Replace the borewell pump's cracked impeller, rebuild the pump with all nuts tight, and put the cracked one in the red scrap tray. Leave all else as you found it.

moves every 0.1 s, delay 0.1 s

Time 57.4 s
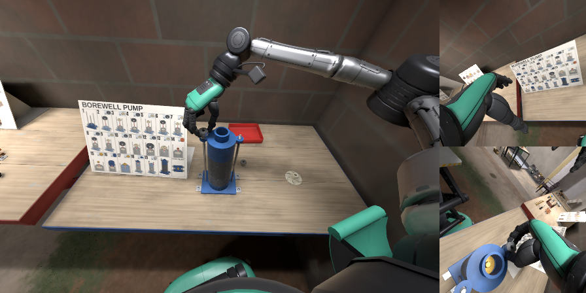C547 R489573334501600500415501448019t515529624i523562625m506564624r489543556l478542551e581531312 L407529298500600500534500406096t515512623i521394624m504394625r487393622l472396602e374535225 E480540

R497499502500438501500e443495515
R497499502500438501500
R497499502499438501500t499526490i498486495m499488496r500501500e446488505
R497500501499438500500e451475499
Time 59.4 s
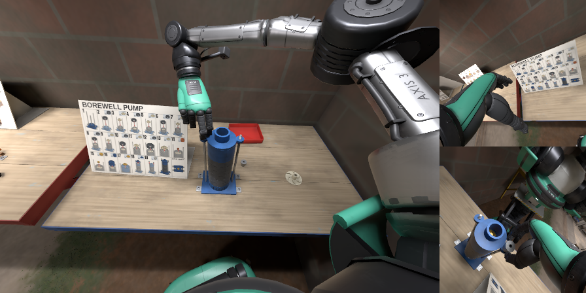C547 R488573334501600500520500402028t515525624i523568625m506569625r490543556l478542551e547514316 L407529298500600500534500406096t515512623i521394624m504394625r487393622l472396602e374535225 E480540

R501500499499559500500t500499500r500499501l500500501e555517499
R500500500500559500500r500498503l501498504e557514493
R500498500500559500500i501501501r500499503l500499503
R500500498500559501500t500500501r500499506l501498505
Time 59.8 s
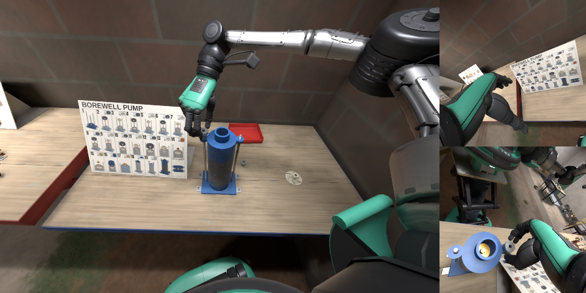C547 R488573334502600500432501427030t515524624i523569625m506569625r490542559l478540554e573519313 L407529298500600500534500406096t515512623i521394624m504394625r487393622l472396602e374535224 E480540

R500499498501559501500m501500500r500499505l500500503e546490476
R500500499501556500500r500500504l500500503
R500500499501551500500r500500502l500500502
R500500499501547500500r500500502e515475479
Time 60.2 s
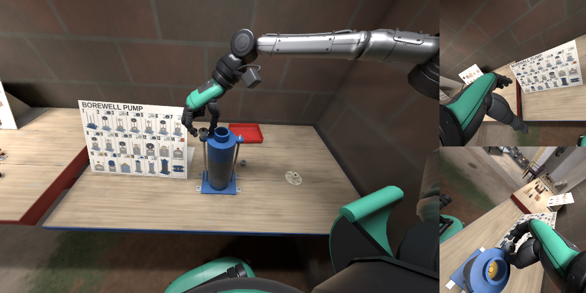C547 R488573334501600499400501498030t515524625i524570626m507569625r490541564l478540558e588514304 L407529298500600500534500406096t515512623i521394624m504394625r487393622l472396602e374535225 E480540

R500500499501543500500
R500500499501541500500l501500501
R500500499501540499500r500499501e494481493
R500500500501541499500e493498504
